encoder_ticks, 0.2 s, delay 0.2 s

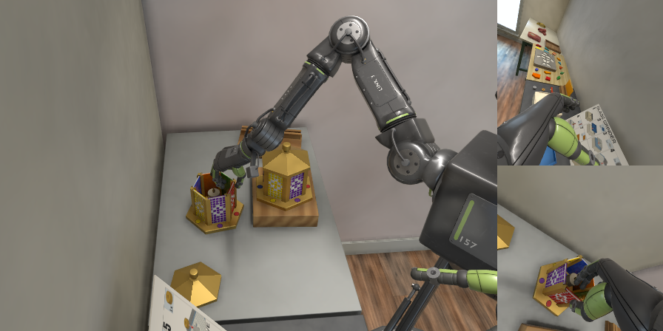R joints 27 130 -66 120 58 -40 84, 222 -628 136, -14 -8 -99, 55 -83 -1, 26, tips 15 26 125, 24 67 126, 7 66 126, -10 42 58, -22 42 53. L joints 112 27 -68 121 -124 99 -19, 458 1 477, 60 -71 -38, -71 -69 16, 96, tips 15 12 123, 21 -106 124, 4 -106 125, -13 -107 122, -28 -104 102. Torso joints 394. Base. Camera 832 53 985, -54 -54 -65, -71 71 0
2351,3522,1297,3409,2703,1591,3002,26,15,26,125,24,67,126,7,66,126,-10,42,58,-22,42,53,3319,2358,1275,3430,640,3173,1833,96,15,12,123,21,-106,124,4,-106,125,-13,-107,122,-28,-104,102,394,0,0,2048

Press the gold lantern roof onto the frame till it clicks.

2299,3432,1486,3396,2753,1454,3027,39,15,21,125,24,74,126,7,74,125,-10,41,65,-21,39,59,3319,2357,1275,3429,639,3173,1833,96,15,12,123,21,-106,124,4,-106,125,-13,-107,122,-28,-104,102,394,0,0,2048
